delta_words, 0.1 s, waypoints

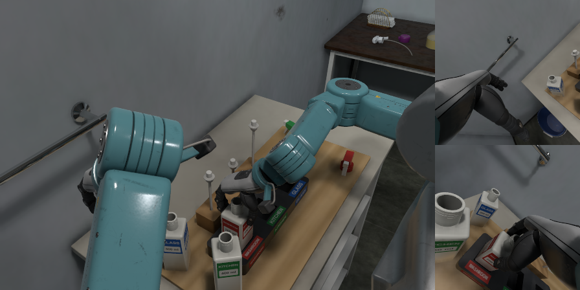R 19 627 547, -1 100 -3, -81 1 58, 49, tips 15 15 124, 21 78 126, 4 79 126. L -151 406 348, 0 100 0, 76 0 -65, 96, tips 15 12 123, 21 -106 124, 4 -106 125. Base. Camera 764, -2 62 79, 100 4 0

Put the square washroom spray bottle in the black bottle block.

R down 6 tipaway 1 cw 1 tipright 1 close 16t502534491i499478496m500487497 L right 1 up 1 B500500500
